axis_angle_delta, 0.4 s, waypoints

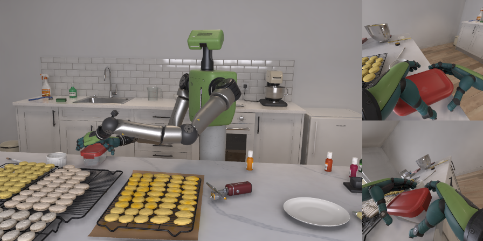R 656 38 38, 53 78 -34, 85 -49 21, 96, tips 15 -20 118, 21 116 118, 4 118 118, -12 120 113, -28 116 94. L 683 82 66, -21 -53 -82, -84 52 -12, 96, tips 15 23 117, 21 -117 118, 4 -117 118, -13 -118 115, -28 -115 94. Camera 937 1646 512, -40 -90 -20, -91 40 1

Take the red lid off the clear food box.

right position: 0.3 0.6 -0.1; rotation: -0.42 0.44 -0.79 0.1; thumb: 0.0 -0.6 -0.4; index: 0.0 0.3 -0.2; middle: 0.0 0.1 -0.1; ring: 0.0 0.0 0.0; little: 0.0 0.1 -0.1
left position: -0.1 -0.3 -0.7; rotation: 0.49 0.46 -0.74 0.3; thumb: 0.0 0.1 0.0; index: 0.0 0.0 0.0; middle: 0.0 0.0 0.0; ring: 0.0 0.0 0.0; little: 0.0 0.0 0.0
